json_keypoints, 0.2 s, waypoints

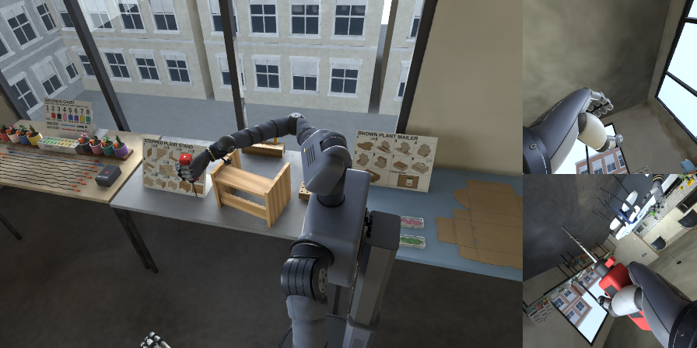R 670 -123 1344, 98 19 -10, -21 94 -29, 0, tips 24 34 125, 21 47 113, 5 33 94, -8 31 94, -26 43 104. L 464 438 1201, 93 -37 0, 0 0 -100, 52, tips 15 -13 124, 21 -80 125, 4 -81 125, -13 -81 121, -27 -83 109. Base. Camera -44 701 2225, 29 -68 -67, -94 -33 -8
{"right": {"points": [552.3, -145.7, 1356.1, 671.7, -132.8, 1346.9, 667.5, -114.1, 1341.1], "thumb": [23.6, 33.5, 124.6], "index": [20.7, 47.5, 112.8], "middle": [5.4, 32.8, 94.3], "ring": [-7.7, 31.4, 93.7], "little": [-26.4, 42.7, 103.5]}, "left": {"points": [353.2, 482.5, 1201.4, 464.5, 437.7, 1165.2, 464.4, 437.6, 1237.6], "thumb": [14.8, -13.1, 124.2], "index": [21.0, -80.3, 125.3], "middle": [3.8, -80.7, 124.7], "ring": [-12.8, -80.6, 121.3], "little": [-27.1, -82.7, 109.3]}, "base": [0.0, 0.0, 0.000]}

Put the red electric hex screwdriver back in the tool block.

{"right": {"points": [552.0, -147.3, 1357.4, 671.3, -134.3, 1347.8, 667.2, -115.6, 1342.0], "thumb": [20.2, 53.7, 119.3], "index": [19.4, 32.9, 104.2], "middle": [6.1, 26.0, 77.7], "ring": [-5.9, 25.0, 84.7], "little": [-16.8, 35.7, 98.3]}, "left": {"points": [353.7, 480.9, 1201.1, 465.1, 436.2, 1165.1, 465.0, 436.0, 1237.3], "thumb": [15.4, -12.8, 124.3], "index": [21.1, -80.2, 125.3], "middle": [4.1, -81.4, 124.9], "ring": [-12.9, -80.8, 121.3]}, "base": [2.7, 0.0, -0.001]}
